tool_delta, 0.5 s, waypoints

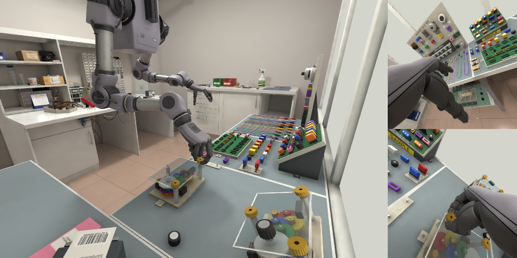R 20 298 559, 1 100 -1, 84 -1 -54, 18, tips 15 30 124, 22 63 125, 5 62 125, -12 43 56, -28 40 51. L 58 201 1205, 23 97 -5, -94 24 22, 96, tips 15 12 123, 26 -105 124, 5 -106 125, -16 -106 122, -40 -102 103. Base. Camera 391, 0 31 95, 100 1 0

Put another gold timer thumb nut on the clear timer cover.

R500500507500500500486t502518494i499491497m500490495r500500500l500499501 L500500500 B500500500
